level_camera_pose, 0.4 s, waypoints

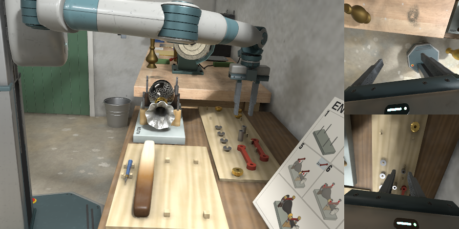R 271 350 1080, -1 100 0, 100 1 2, 40. L -240 159 1628, 0 100 0, 27 0 -96, 128. Base. Camera 1237, 2 33 94, 100 -5 0
R568587520499600500600501502040 L440540657500600500527500404128 B500500500

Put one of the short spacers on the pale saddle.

R570589518500600500600500502040
